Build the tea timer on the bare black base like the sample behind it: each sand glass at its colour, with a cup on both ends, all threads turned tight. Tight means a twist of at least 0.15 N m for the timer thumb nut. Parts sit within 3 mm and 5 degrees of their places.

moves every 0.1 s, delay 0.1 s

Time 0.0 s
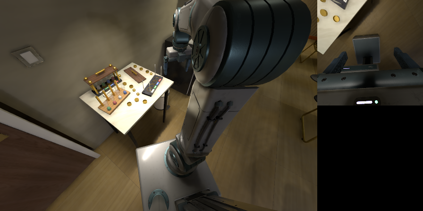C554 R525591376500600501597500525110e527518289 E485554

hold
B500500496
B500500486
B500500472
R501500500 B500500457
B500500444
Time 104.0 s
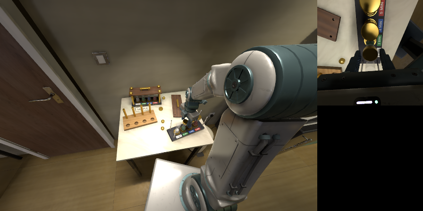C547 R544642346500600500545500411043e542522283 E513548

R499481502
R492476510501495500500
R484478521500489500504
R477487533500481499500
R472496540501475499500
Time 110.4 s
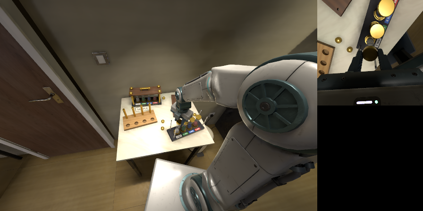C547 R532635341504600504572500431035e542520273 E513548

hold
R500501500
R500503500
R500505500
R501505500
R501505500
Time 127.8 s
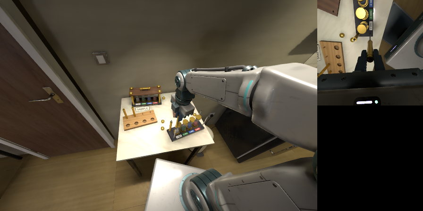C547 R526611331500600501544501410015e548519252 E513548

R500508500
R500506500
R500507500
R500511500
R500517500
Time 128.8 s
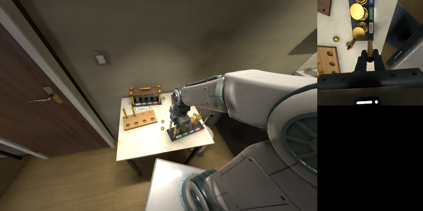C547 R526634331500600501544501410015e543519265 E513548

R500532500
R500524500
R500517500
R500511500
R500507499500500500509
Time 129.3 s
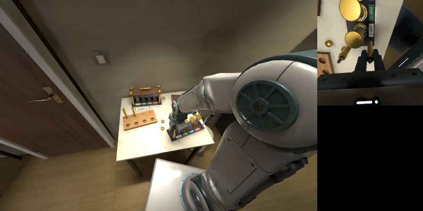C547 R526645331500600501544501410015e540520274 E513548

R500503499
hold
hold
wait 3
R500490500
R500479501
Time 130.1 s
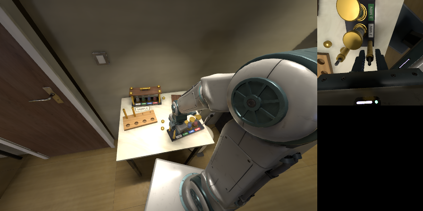C547 R526645331500600501544501410024e540520274 E513548

R499466501
R496458503
R486457509
R474462517500500500503
R463476524
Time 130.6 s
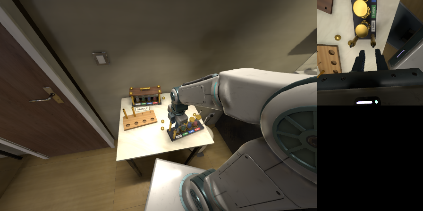C547 R521626334500600501544501410026e543519264 E513548

R456489528
R454500529
R453505529e473509536
R454508529
R453508529
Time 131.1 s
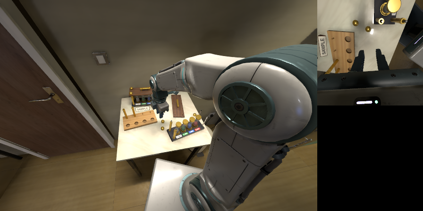C547 R497624349500600501544500410027e532522280 E513548

R454508529500500501500
R454507529
R454507529
R454507529
R454509529500500500500
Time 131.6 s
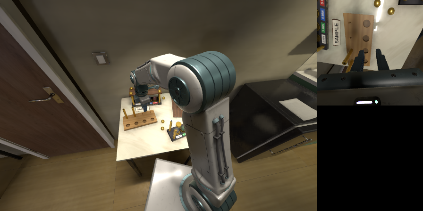C547 R473628364500600500544500410027e517532297 E513548

R455510529
R460511525
R469512520
R481513512
R491513507
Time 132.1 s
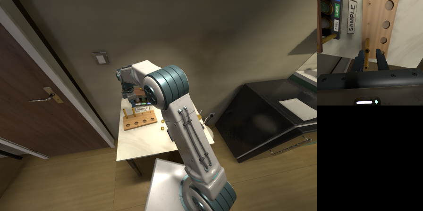C547 R455634375500600500544500410027e504545309 E513548

R497508502
hold
hold
R501499500
hold
hold
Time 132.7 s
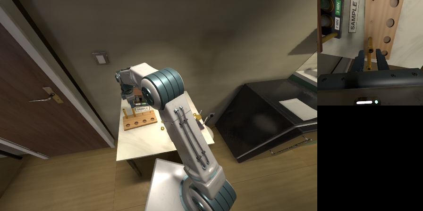C547 R454636376500600500544500410027e503546310 E513548

R500504500
R500509500
R500516499
R500519499
R501518499
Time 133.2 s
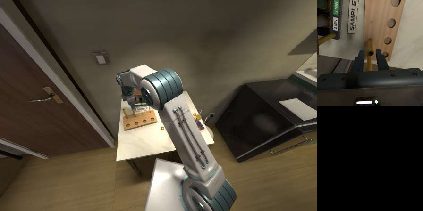C547 R454642375500600500544500410027e502548311 E513548

R501515500
R501509500
R500505500
hold
hold
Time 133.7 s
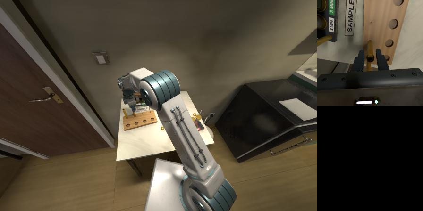C547 R454647376500600500544500410027e502549312 E513548

R500500500500500500486
hold
hold
R500500500500500500497
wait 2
R500490500
R501479500
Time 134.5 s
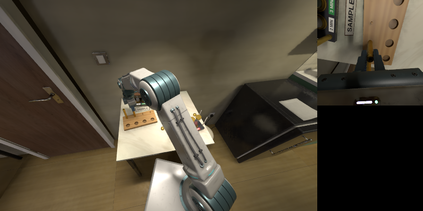C547 R454646375500600500544500410015e502549312 E513548

R506466500
R514461499
R528464498
R542471496
R550478495
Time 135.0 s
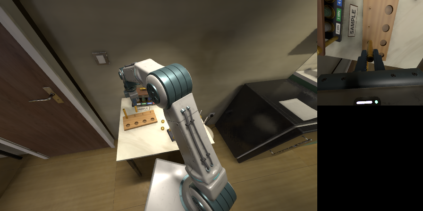C547 R465629375500600500544500410015e511540306 E513548

R552482495
R553486495
R553487495
R553486495
R553486495
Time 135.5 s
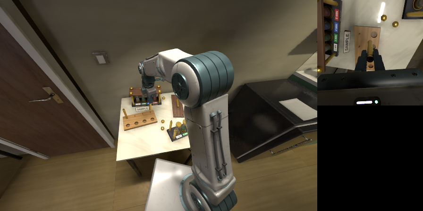C547 R492621372500600500544500410015e525530297 E513548

R553486495
R553487495
R553487496
R553486496
R553486495
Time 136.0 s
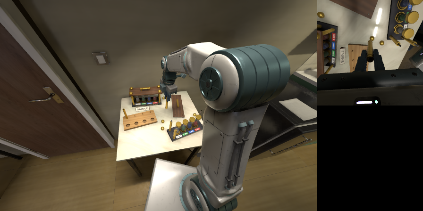C547 R520614370500600500544500410015e536525289 E513548

R553486495
R553487495
R553487496
R553487495
R553487495
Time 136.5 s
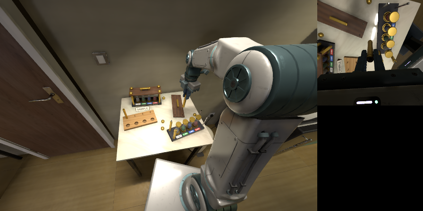C547 R547608368500600500544500410015e543522284 E513548

R553488495
R552490496
R545496496
R534502497499500500500
R519507498
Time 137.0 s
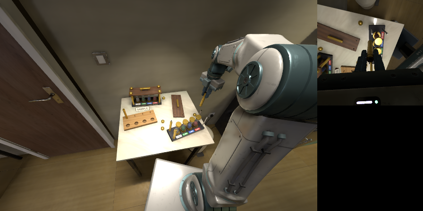C547 R570604365500600500544500410015e547522283 E513548

R507509500
hold
R499502500
hold
hold
R500505500501500500500
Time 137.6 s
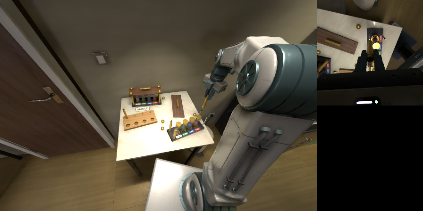C547 R573607365500600500544500410015e548523285 E513548

R499511500
R499514500501500500500
R499513500
R500510500
R500508500
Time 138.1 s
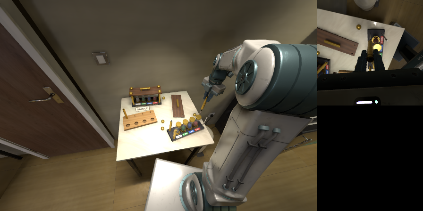C547 R573613365500600501544501410015e548523287 E513548

R500506500
R500507500
R500511500
R500517500
R500525499
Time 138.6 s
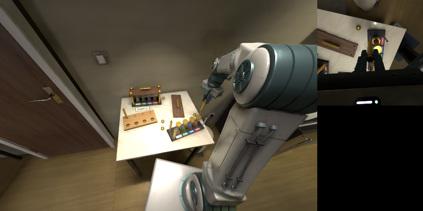C547 R573617366500600501544501410015e548524288 E513548

R500532499
R500537500
R500539500
R500537500
R500532499
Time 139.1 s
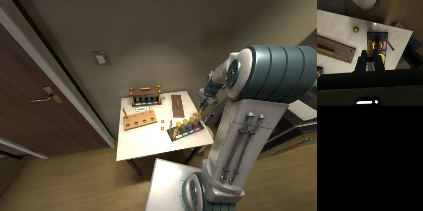C547 R573636365500600501544501410015e549528298 E513548

R500524499
R500518499
R499511499
R499507499500500500510
hold
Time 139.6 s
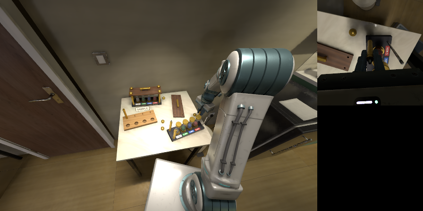C547 R573646365500600501544501410015e549530302 E513548

hold
hold
hold
R500500500
hold
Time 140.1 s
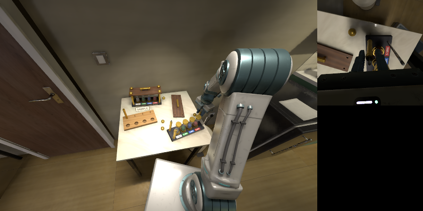C547 R572647365500600501544501410025e549530303 E513548

hold
hold
R500489500
R500478500
R498465500
R494459501
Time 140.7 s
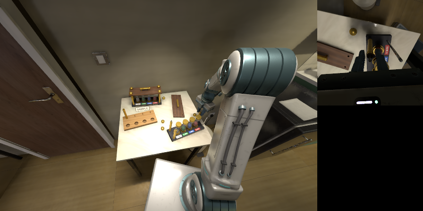C547 R572641365500600501544501410025e549528298 E513548

R480460502
R465466502500500500503
R453478502
R448490502
R445499503
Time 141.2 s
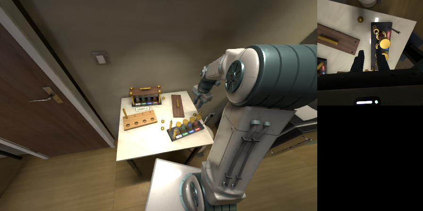C547 R557624366500600501544501410028e544524289 E513548

R444502503
R445504503
R445504502
R445504503
R445503503
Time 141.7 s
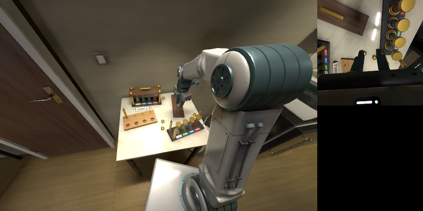C547 R528625367500600501544501410028e536525290 E513548

R445504502
R445503502
R445504502
R445504503499500500500
R445504503
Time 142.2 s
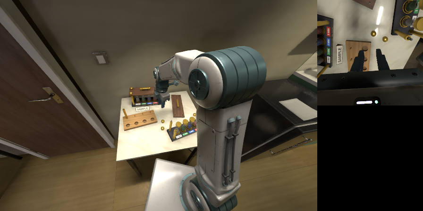C547 R502627368500600501544501410028e529528295 E513548

R445504503
R445503502
R445503502
R445504502
R445504503
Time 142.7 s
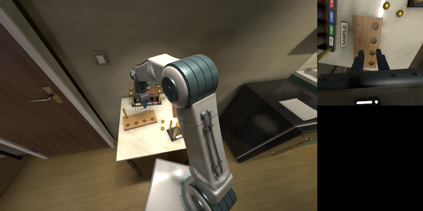C547 R471629370500600500544500410028e513537303 E513548

R446505503
R447506503
R453508502
R461510502
R476512501
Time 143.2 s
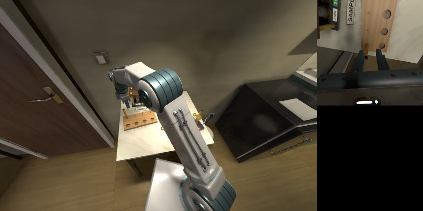C547 R446632371500600500544500410028e501546307 E513548

R488512501
R497507500
hold
R501500500
hold
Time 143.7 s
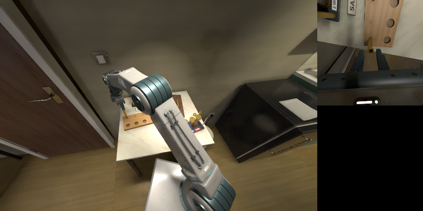C547 R439636371500600500544500410028e496551309 E513548

R500501500
R500504500
R500508499
R500515499
R500519499
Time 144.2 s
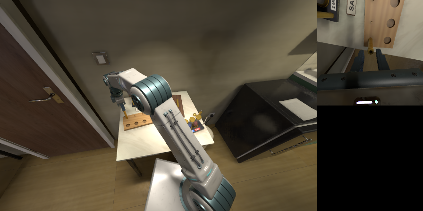C547 R439640371500600500544500410028e495552310 E513548

R501519499
R501515500
R501509500
R500505500
hold
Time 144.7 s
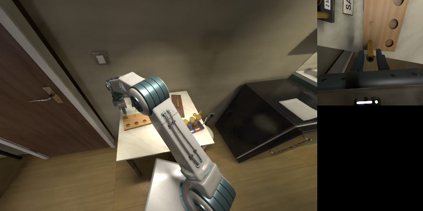C547 R439646371500600500544500410028e494554311 E513548

hold
R500499500500500500485
hold
hold
hold
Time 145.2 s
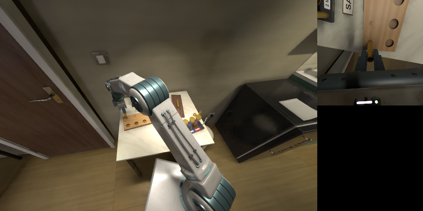C547 R439646371500600500544500410015e494554311 E513548

hold
R501500500500500500497
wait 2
R500500500
R500498500
R500490500
R501478500
R507466499
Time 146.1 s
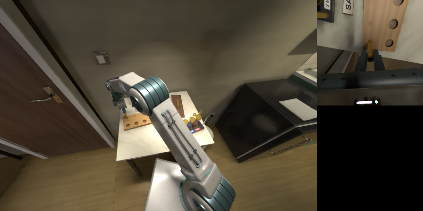C547 R439644371500600500544500410015e495552310 E513548

R516460498
R532464496
R546472493
R554480492500501500500
R556484492
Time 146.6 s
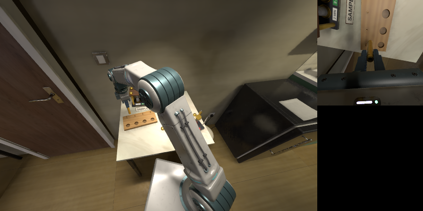C547 R451629369500600500544500410015e504542305 E513548

R557487492
R557488492499501500500
R557488492
R556488492500501500500
R556487492500501499500
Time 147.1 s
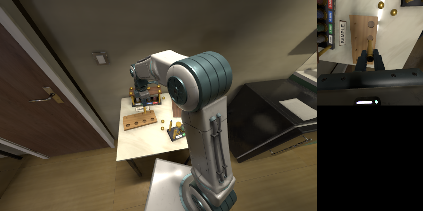C547 R480622365499600500543500410015e521530295 E513548

R556487492500502499500
R556488492
R556488492500501500500
R557487492499501500500
R557487492499501500500
